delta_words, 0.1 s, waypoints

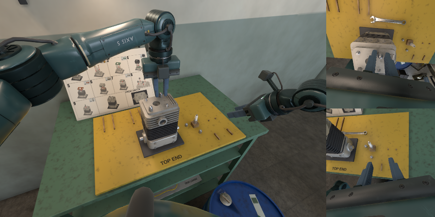R 261 344 373, -40 74 54, 80 0 60, 40. L -8 282 408, 0 100 0, 97 0 22, 20. Base. Head -7 41. Camera 512, 0 66 75, 100 0 0

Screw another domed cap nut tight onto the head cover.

R left 1 tipaway 0 L right 0 ccw 26 open 1 B500500500 E497500
